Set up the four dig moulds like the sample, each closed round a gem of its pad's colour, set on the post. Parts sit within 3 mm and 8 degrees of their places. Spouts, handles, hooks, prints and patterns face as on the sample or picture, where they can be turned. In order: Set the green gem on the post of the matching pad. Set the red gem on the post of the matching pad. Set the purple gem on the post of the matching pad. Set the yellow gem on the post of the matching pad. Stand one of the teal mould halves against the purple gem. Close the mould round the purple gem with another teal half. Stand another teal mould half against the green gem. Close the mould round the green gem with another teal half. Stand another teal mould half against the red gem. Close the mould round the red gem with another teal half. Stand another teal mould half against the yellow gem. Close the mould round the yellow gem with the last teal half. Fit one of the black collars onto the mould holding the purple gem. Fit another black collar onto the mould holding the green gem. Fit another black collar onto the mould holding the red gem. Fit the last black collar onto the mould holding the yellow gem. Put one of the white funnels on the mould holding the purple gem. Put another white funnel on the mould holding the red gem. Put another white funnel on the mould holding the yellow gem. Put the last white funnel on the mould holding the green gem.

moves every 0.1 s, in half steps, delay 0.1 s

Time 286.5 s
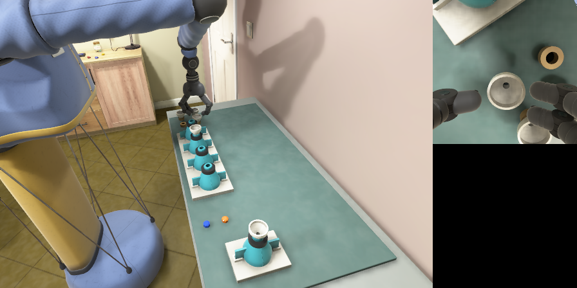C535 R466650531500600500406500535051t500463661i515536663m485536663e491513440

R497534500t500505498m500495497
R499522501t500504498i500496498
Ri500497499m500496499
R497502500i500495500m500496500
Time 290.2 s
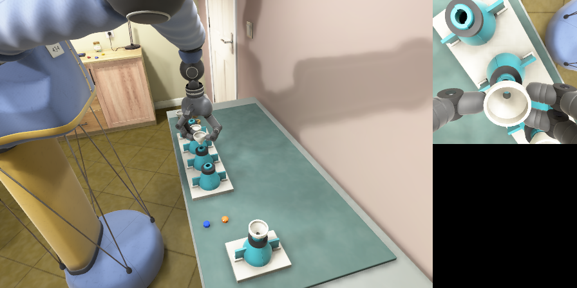C535 R478628441501600500406501535038t500470658i515531660m485530660e478496344

hold
R500508503
R500516503501500501500
R500520503504500501500
R500520500
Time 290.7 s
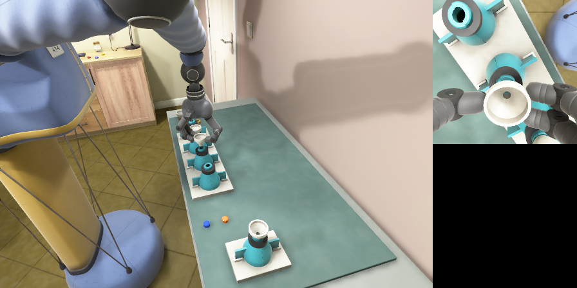C535 R478630442500600501406500535038t500470658i515531660m485530660e478498344

R499520501
R497516503
R497512503
R497510503
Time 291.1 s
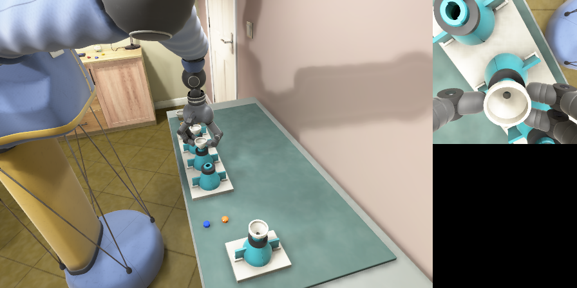C535 R478635442500600502406499535038t500470658i515531660m485530660e478502344

R499506501
hold
hold
Rt500504499i500496499
Rt500503499i500497499
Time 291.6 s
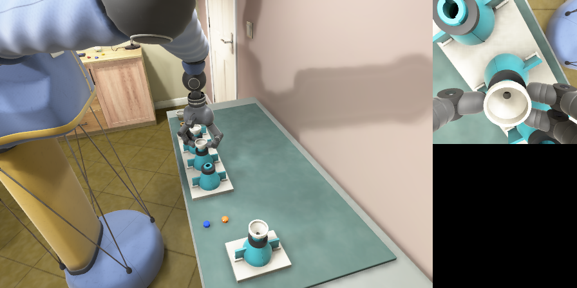C535 R479636442500600502406499535040t500469658i515532660m485531660e479503344

Rt500501500i500499500m500499500
Rt500499500i500501500m500501500
Rt500498500i500502500m500502500
Rt500496500i500503501m500504500
Rt500496502i500504504m500505502
Rt500495503i500504504m500504503
Ri500502502
Rt500498501m500501501
hold
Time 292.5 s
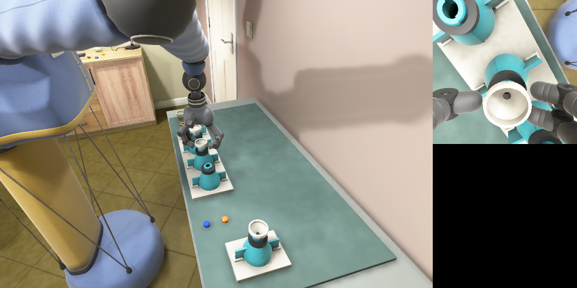C535 R479636441500600502406499535051t500463661i515537664m485536663e479503344

Rt500499500i500500499
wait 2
R497482503
R496462504
R492440517
R485430533500502500500
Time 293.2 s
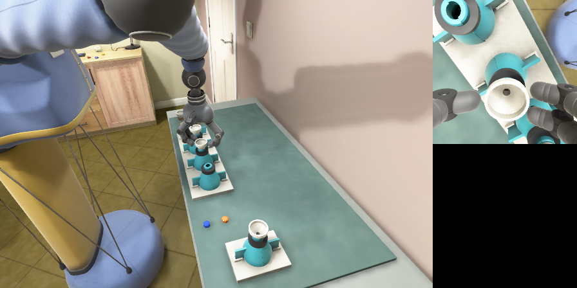C535 R478633442500600502406500535052t500462661i515537663m485536663e478501343

R477438564499506501500e516460552
R468460591499508501500e531466586
R461478610499508501500
R457490617500508500500
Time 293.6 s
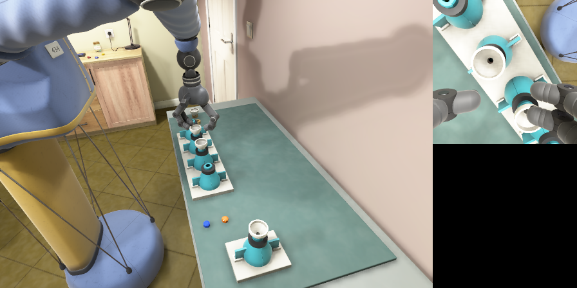C535 R474621454500600502408499538052t500462661i515537663m485536663e482493355

R455496618500508500500e536502624
R455498618500508500500e529498631
R454496620500508500500e523504628
R454496620500508500500e518512626
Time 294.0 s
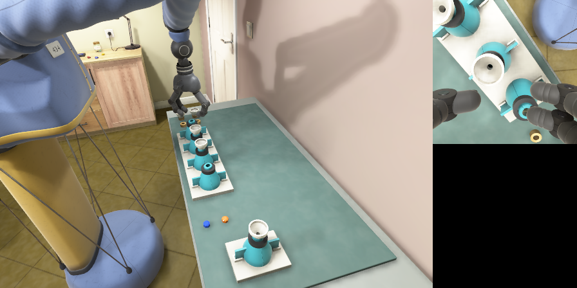C535 R466620478500600501410500544052t500462661i515537663m485536663e489491383

R455498621500508500500e512512623
R457498620500508500500e504512626
R455498621500508500500e498512623
R454498620501508499500e492512620
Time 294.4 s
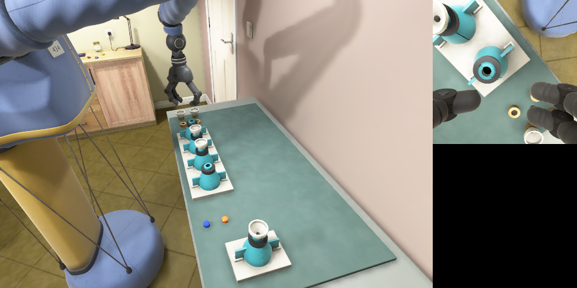C535 R457620504500600500413500549052t500462661i515537663m485536663e492493412

R457504617501508499500e486516618
R458510612500508500500e481514615
R461528604500508500500e472494612
R465546591501506499500e472500601
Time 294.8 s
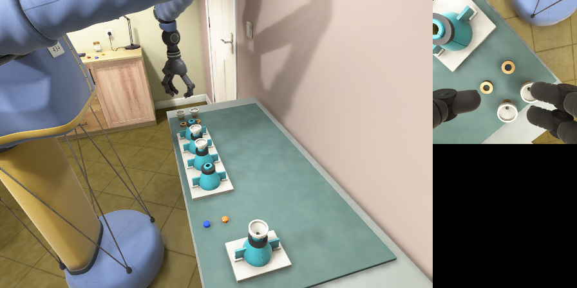C535 R448621529500600499416500554052t500462661i515537663m485536663e489495439

R476564568501504499500e483536575
R485578544503504500500e494562550
R493580519503502500500
R499572504e509574506
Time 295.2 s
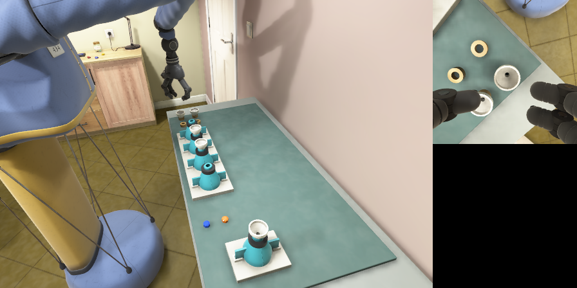C535 R443634544500600499418500558052t500462661i515537663m485536663e484500458

R499554499e510564496
R497534497e507540493
R499514499
hold
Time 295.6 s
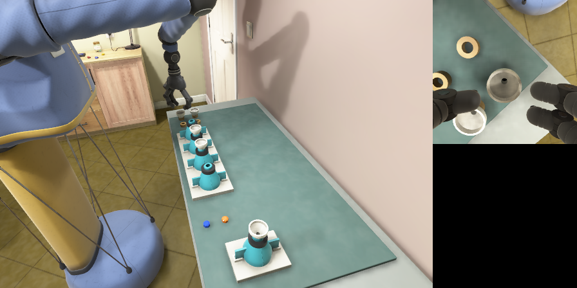C535 R442646545500600500418500558052t500462661i515537663m485536663e485511459

hold
hold
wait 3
R499498499
hold
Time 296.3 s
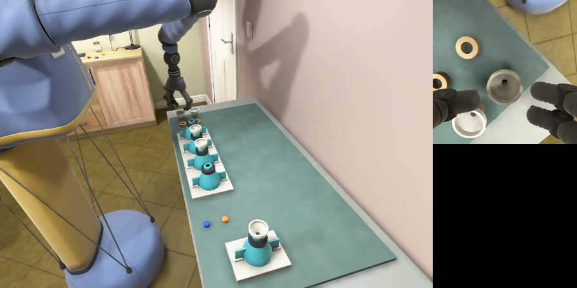C535 R442647545500600500418500558052t500462661i515537663m485536663e485512459

hold
hold
R497510500
R497522500
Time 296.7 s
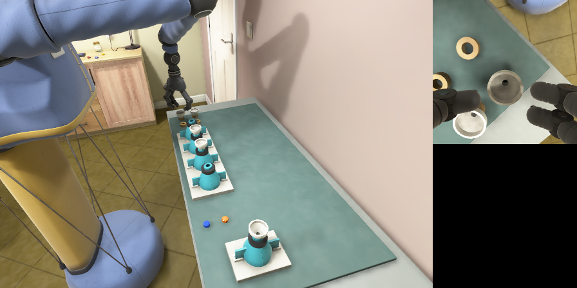C535 R443647544500600500418500558052t500462661i515537663m485536663e485512459

R497534500
R499540499t500505497i500495497m500496497
R499534499m500495497
R497520500i500495498
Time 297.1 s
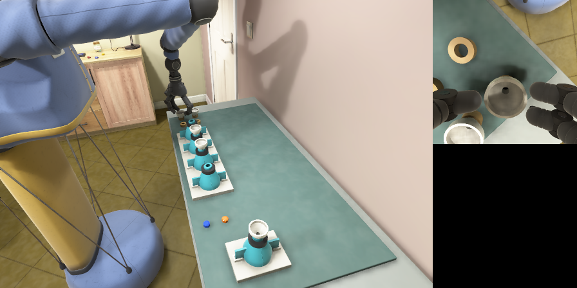C535 R443655544500600500418500558047t500464660i515534661m485534661e485517459

R496508501i500495500m500495500
Rt500501500
R499500501t500498502i500500499m500500499
Rt500500501i500499499m500500499
